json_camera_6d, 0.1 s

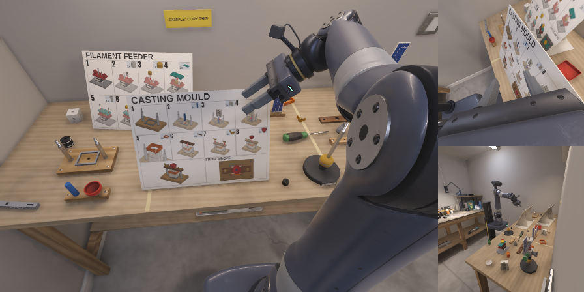R 71 -111 526, -73 43 54, 7 -73 68, 55. Base. Head -5 47. Camera 1510, 0 -68 -73
{"arm": {"position": [0.071, -0.111, 0.526], "rotation": [-0.684, -0.530, -0.501, 0.069, -0.731, 0.679], "gripper": 0.055}, "base": [0.000, 0.000, 0.000], "head": [-0.087, 0.820]}

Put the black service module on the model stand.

{"arm": {"position": [0.070, -0.112, 0.526], "rotation": [-0.684, -0.530, -0.501, 0.069, -0.731, 0.679], "gripper": 0.055}, "base": [0.005, 0.062, -0.002], "head": [-0.086, 0.820]}
